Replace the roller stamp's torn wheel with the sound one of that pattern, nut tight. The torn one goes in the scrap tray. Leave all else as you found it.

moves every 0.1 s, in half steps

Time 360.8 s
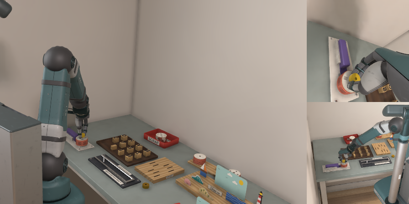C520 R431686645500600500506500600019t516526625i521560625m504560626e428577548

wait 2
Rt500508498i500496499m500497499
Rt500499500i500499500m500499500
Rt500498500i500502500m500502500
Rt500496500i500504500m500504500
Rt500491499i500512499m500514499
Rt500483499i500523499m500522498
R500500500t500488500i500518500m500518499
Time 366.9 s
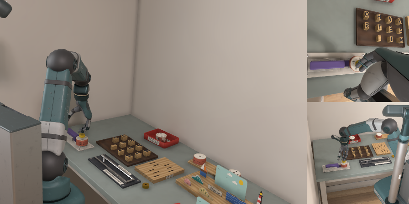C520 R422675644440580497580560503060t515510624i521584625m504583625e428582559

R504500474500380500500
R510500477500380500500
R516502479500380500500
R520502483500382500500
R523500486500380500500
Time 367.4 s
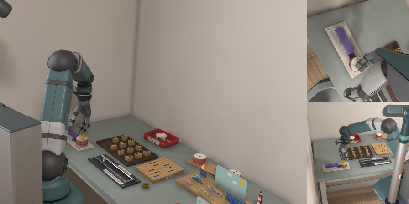C520 R427675637474580446534560572059t515510624i521584625m504583625e429582560

R525500493500380500500
R526502501500380500500
R523504507500380500500
R519504512500380500500
R516504515500380500500
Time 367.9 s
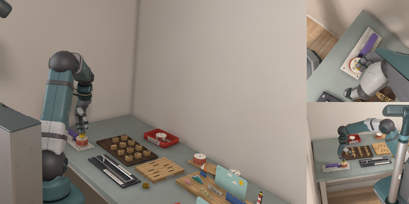C520 R435676637537580452452560564059t515510624i521584625m504583625e429584564

R514504518500380500500
R510504519500380500500
R504504520500380500500
R500504518500380500500
R495502517500380500500
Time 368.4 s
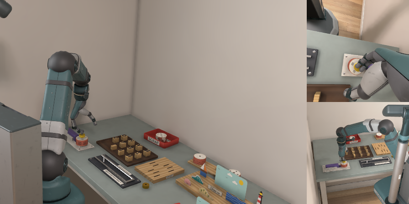C520 R438677645559580511421560486059t515510624i521584625m504583625e428584564

R491502516500380500500
R488504513500380500500
R491502508500406500500
R495500503500452500500
hold
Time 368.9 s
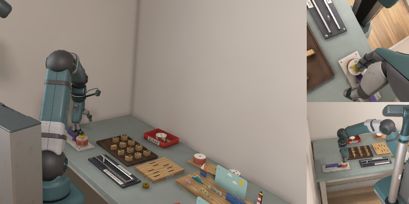C520 R435677649530580552460560431059t515510624i521584625m504583625e427583562

hold
hold
R501512499
R501520499500508500500
R504518496500548500500
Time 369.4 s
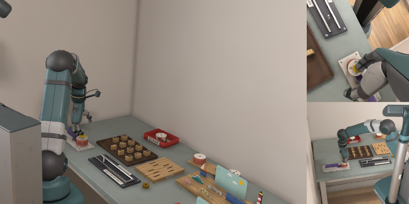C520 R435678649531580552458560432057t515510624i521581625m504581624e427583562

R508514494500592500500i500503501
R511512491500616500500i500505501m500504502
R511512488500622500500i501507501m500506502
R505512486500622500500i501508501m500506502
R503512484500622500500i501509500m500507502
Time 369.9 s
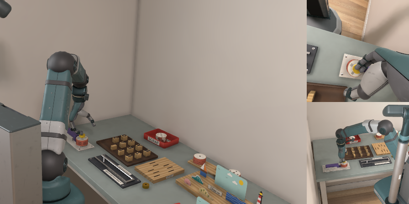C520 R436679644560580504420560495055t516510624i520578625m504580624e427585566

R499512483500622500500i501511500
R496512483499622501500i501511500m500508502
R492514485497622500500i502512500
R491514486497622500500m500508502
R488514489497620500500i502512500
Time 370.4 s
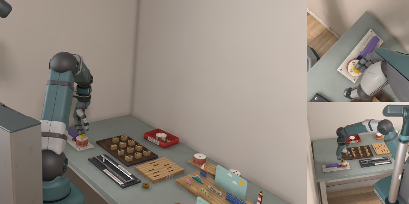C520 R434678639530581449460559570056t516510624i521580625m504582625e429585566

R485514492496620502500i502513500m501509502
R483514495496622502500i502513500
R483516498496622502500i502513500m501509502
R483516504496620502500i502513500m501508502
R483516507493620502500
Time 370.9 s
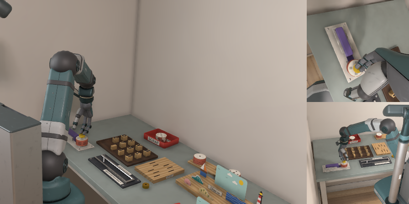C520 R428678640468581451543558569058t516510624i521582626m504584625e430584563

R486518509493622502500i502513499
R488518511496620502500
R491518513496620502500
R494520516496620502500i501512499m501506502
R500520516496622502500
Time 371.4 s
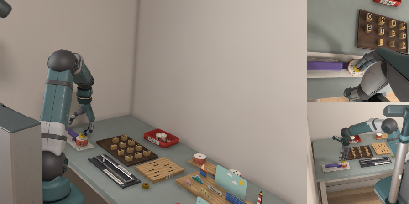C520 R426678645440580506580560494060t516510624i522584625m504584626e429582560

R501520514497622500500
R502520513497620500500
R505516512499612501500
R498498517500572500500m500506501
R488482519500520500500i499511500m500505501
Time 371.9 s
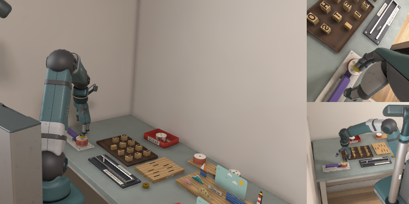C520 R428677650469580552540560431063t516510624i523588625m505587627e428582560

R482482508500456500500
R480490493501408501500i499498500m499496499
R483498483501386501500i499491500m499495498
R486500480501380501500i500490500
R491500476501380501500m500498499
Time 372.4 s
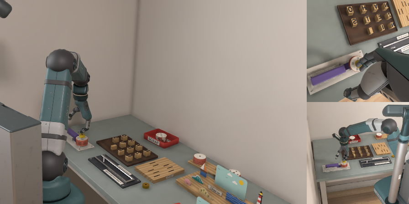C520 R423675647442580517577560477061t515510624i521587625m504585625e428582559

R497500473500380500500i500497500m500499500
R504500474500380500500
R508500475500380500500
R513502477500380500500
R517502481500380500500
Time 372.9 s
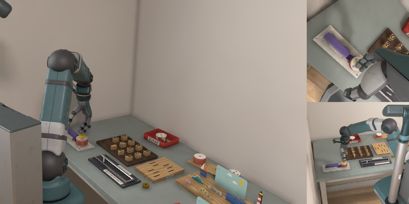C520 R425675638458580457555560558059t515510624i521584625m504584625e429582560

R520500486500380500500
R524500491500380500500
R525502496500380500500
R524504503500380500500
R522504509500380500500
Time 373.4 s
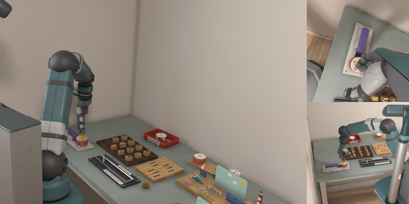C520 R433676636519580443475560576059t515510624i521584625m504584625e429584563

R519504514500380500500
R515502516500380500500
R511504518500380500500
R507504519500380500500
R501504520500380500500
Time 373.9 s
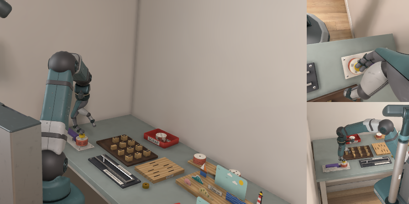C520 R438676642560580491421560512059t515510624i521584625m504584625e428585564

R497504519500380500500
R494504516500380500500
R491502513500380500500
R489504512500388500500
R492512506500428500500
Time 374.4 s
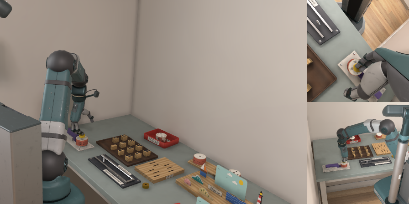C520 R435677649536580548452560436059t515510624i521584625m504584625e427583562

R499520501500480500500
R504518496500544500500
R508514494500594500500
R509512490500618500500i500505501m500504501
R509512487500624500500i500507501m500505502
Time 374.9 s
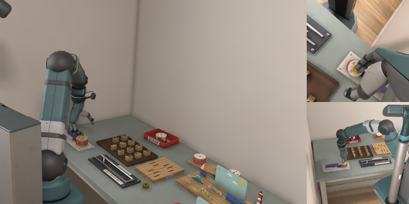C520 R436679646553580529430560462055t515510624i521578625m504580624e427584564

R505512486500624500500i501508501m500506502
R503512484500622500500i501510500m500507502
R499512483500622500500i501511500
R496512483499622501500i501511500m500508502
R492512485497622500500i502512500
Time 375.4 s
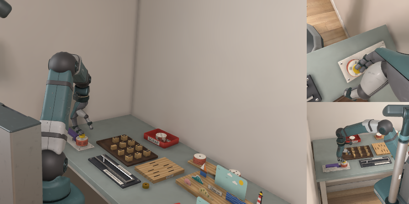C520 R435679641550580467434560546056t516510624i520579625m504581624e428586566

R489514488497622500500i502512500m501508502
R487514491497624500500i502512500m501508502
R485514492496622502500i501513500m501509502
R484514497496622502500i501513500
R483516498496622502500i501513500m501509502
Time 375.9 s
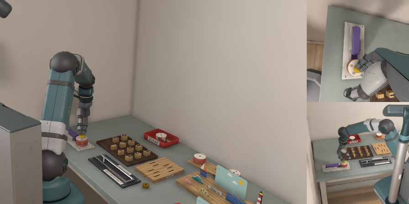C520 R430678639493581442510559580058t516510624i521581625m504583625e430584564

R483516504496622502500i502513499
R483516507496622502500i502513499
R486518509494622500500i502513499
R489518512493622502500m502507502
R492518515496622502500
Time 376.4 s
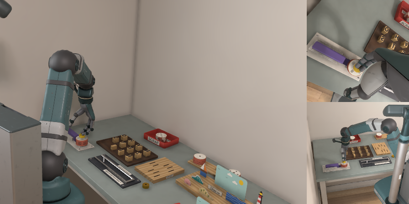C520 R426678643444580480575560528060t516510624i521584625m504585625e429583561

R495518514496622502500i501512500
R500520516497622500500m501506502
R502520515497622500500i500511500
R505520512497622500500
R505516512497616500500m500505501
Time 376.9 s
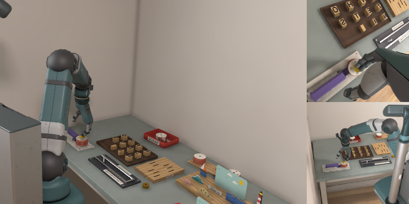C520 R428678648455580541559560447060t516510624i522583626m505585626e428582559

R498500517500574500500
R490482520i499512499
R491482516i499508499m499501501
Ri499498500m499496499
Ri499491500m500495498
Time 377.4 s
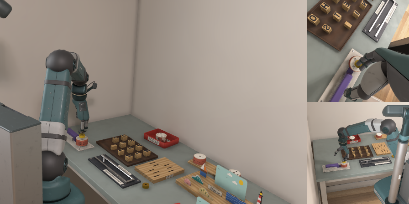C520 R427675652470580552539560430066t516510624i521594625m504588627e427583561

Ri500490500
R499500499500492500500
R491500492500452500500m500499500
R485500487500408500500
R485500481500386500500
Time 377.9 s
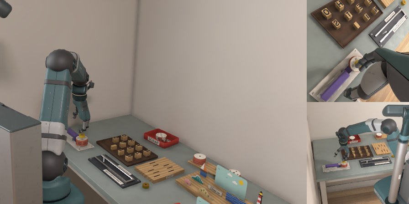C520 R426675651459580544554560441060t515510624i521584625m504584625e427582560

R487502478500380500500
R491502476500380500500
R496500475500380500500
R503500473500380500500
R508500475500380500500
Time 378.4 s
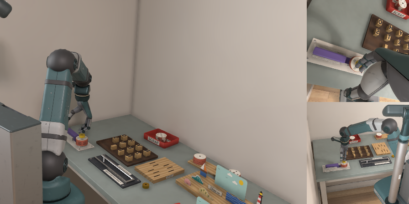C520 R423675642442580484577560521059t515510624i521584625m504583625e428582559

R514500478500380500500
R517500481500380500500
R520500486500380500500
R522502490500382500500
R524504497500382500500
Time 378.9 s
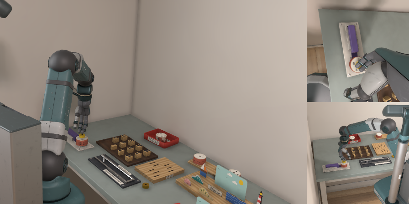C520 R429675636487580441517560578059t515510624i521584625m504583625e429583561

R526502504500380500500
R523502510500380500500
R519504512500380500500
R514504515500380500500
R510504519500380500500
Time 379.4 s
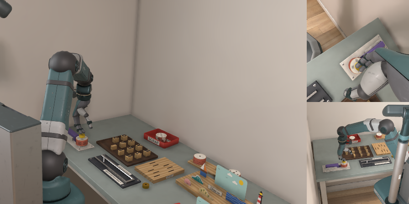C520 R437676639550580467434560544059t515510624i521584625m504583625e429584564

R506504521500380500500
R503504518500380500500
R498502517500380500500
R494502516500380500500
R490504515500380500500
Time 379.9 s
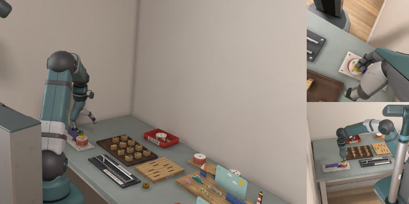C520 R438677646555580524426560469059t515510624i521584625m504583625e427584563

R489506512500388500500
R493512507500430500500
R499520501500482500500
R502518494500544500500
R508514491500592500500
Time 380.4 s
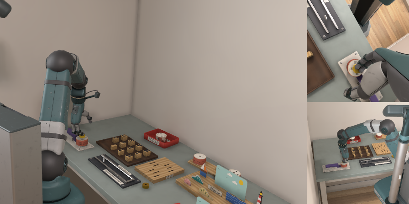C520 R435679648537580548451560437055t515510624i521579625m505580624e427584563

R509512490500616500500i500506501m499505501
R509510487500620500500i500508501m499506502
R506510487500620500500i500509501m500507502
R503512484500620500500i501510500m500507502
R499512483500622500500i501511500m500508502
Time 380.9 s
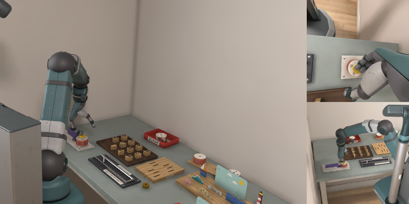C520 R437679643560580492421560511055t516510624i520579625m504580624e427585566

R496512483499622501500i501512500m500508502
R492514485497622500500i501512500m500508502
R489514488497622500500i502512500m501508502
R487514491497620500500i502512500m501509502
R485516492496620502500i502513500
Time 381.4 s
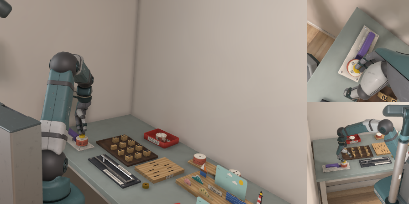C520 R433679639521581445473559576057t516510624i521580625m504582625e429585565

R484516497496620502500i502513500
R483518498496620502500i502514500m501509502
R485518502496620502500i502514499
R485520505493622502500i502514499m501509501
R486520509493620502500i502514499
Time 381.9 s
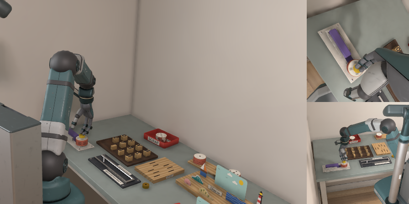C520 R427679640460581457553559561058t516510624i521582625m504583625e430583562

R488520511496620502500i502514499
R491522513496620502500m501509502
R492522515496620502500i502514499
R497522516496620502500
R498518514496614502500
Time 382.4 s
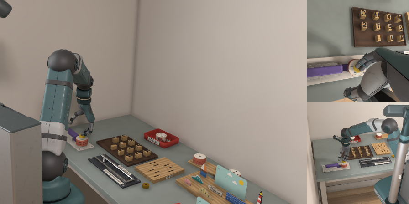C520 R426678646441580515578560483059t516510624i522583625m505584625e429582560

R489500512496572502500
R481480512500522500500i500514499m499507502
R489470509506480500500
R503470503515454498500i499499501m499496500
R514486499522426493500i499490501m499493499
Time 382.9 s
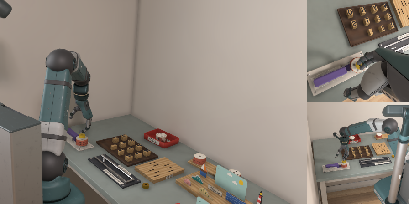C520 R424674649445579527573561469069t516510624i522596624m505591627e428581557

R517502499528406487500i499488501
R515510498529396480500m500496499
R514510496528396474500
R511508496528396469500
R508510497526398462500i500499500
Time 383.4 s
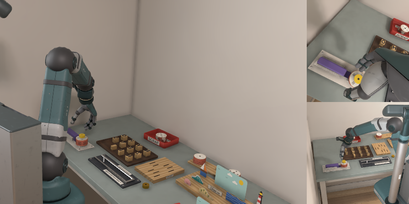C520 R429675647451587495569542559060t515510624i521584626m504583626e429578551

R508510494526400456500
R507508493526402453500
R505508491524404449500
R504510490522410445500
R504510490520422448500
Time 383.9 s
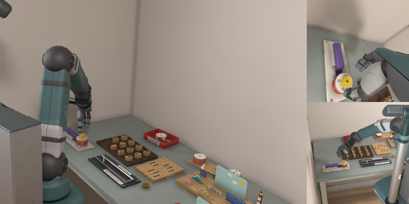C520 R432678645502600494504506600059t516510624i521584626m504583626e429576545

R502508491517438456500
R501506496510464474500
hold
hold
hold
